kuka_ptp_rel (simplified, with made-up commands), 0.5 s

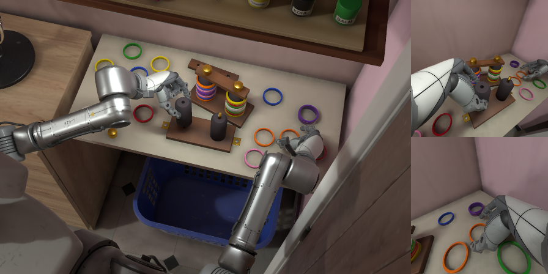R joints 15 18 1 86 25 -47 51, 714 -347 30, 38 58 -72, 82 -57 -3, 45, tips 12 9 134, 16 93 136, 7 47 80, -11 43 71. L joints 26 13 -41 109 14 -70 70, 605 -52 137, -1 -57 -82, -100 -1 2, 26, tips 14 -20 134, 16 -75 135, 7 -48 68, -11 -47 60. Torso joints 861. Base. Camera 13 -385 1287, 41 18 -89, 44 -90 2

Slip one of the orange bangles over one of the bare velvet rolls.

R: GRIP(45.4)
L: PTP_REL {A1 -2.29, A2 -0.45, A3 -0.87, A4 -3.89, A5 -1.54, A6 5.19, A7 -1.14}
L: GRIP(10.5)
